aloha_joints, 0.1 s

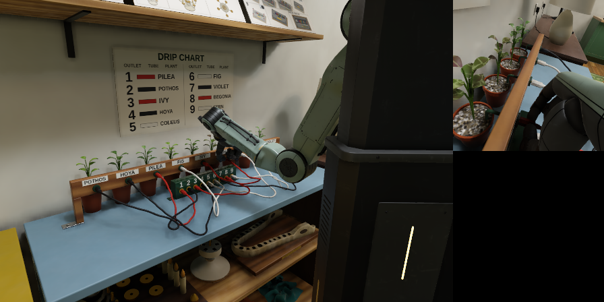R joints -52 18 95 -41 -100 101, 536 363 880, 29 22 -93, 60 -80 -1, 0, tips 21 47 128, 24 72 130, 8 54 76, -14 52 67. Torso joints 655. Base. Camera -625 328 1263, 96 2 -28, 3 -100 1
[-0.903, 0.311, 1.658, -0.711, -1.742, 1.755, 0.00, 0.021, 0.047, 0.128, 0.024, 0.072, 0.130, 0.008, 0.054, 0.076, -0.014, 0.052, 0.067, 0.655, 0.000, 0.000, 0.000]

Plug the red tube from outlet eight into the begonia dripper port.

[-0.905, 0.300, 1.675, -0.711, -1.743, 1.749, 0.00, 0.025, 0.063, 0.118, 0.027, 0.055, 0.121, 0.008, 0.054, 0.076, -0.014, 0.052, 0.068, 0.655, 0.000, 0.000, 0.000]
